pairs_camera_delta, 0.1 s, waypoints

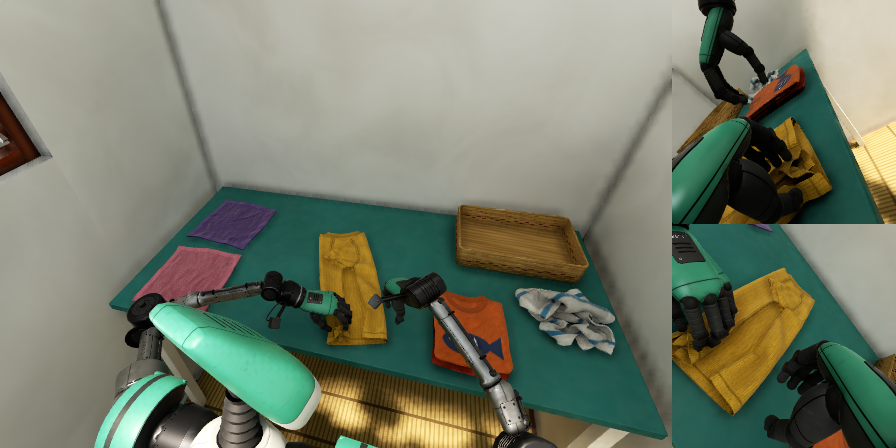R 152 230 883, 4 79 61, -22 -59 78, 40, tips 15 20 124, 21 74 125, 4 74 125, -13 75 122, -27 77 110. L 2 289 947, 38 74 56, -92 24 30, 34, tips 15 -23 124, 21 -71 126, 4 -72 125, -13 -72 121, -28 -74 109. Base. Camera 1651, -4 -78 -62

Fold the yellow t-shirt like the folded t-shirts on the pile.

R: position x=+1 y=+0 z=-1 rotation rx=+0.1 ry=+0.3 rz=+0.2 grip=-1 thumb thumb_x=+0 thumb_y=+0 thumb_z=+0 index index_x=+0 index_y=+0 index_z=+0 middle middle_x=+0 middle_y=-2 middle_z=+0 ring ring_x=+0 ring_y=+0 ring_z=+0 little little_x=+0 little_y=+0 little_z=+0 | L: position x=+3 y=+1 z=+0 grip=-1 thumb thumb_x=+0 thumb_y=+0 thumb_z=+0 index index_x=+0 index_y=+0 index_z=-1 middle middle_x=+0 middle_y=+0 middle_z=+0 ring ring_x=+0 ring_y=+0 ring_z=+0 little little_x=+0 little_y=+0 little_z=+0 | base forward=+0 left=+0 turn_left=+0.0
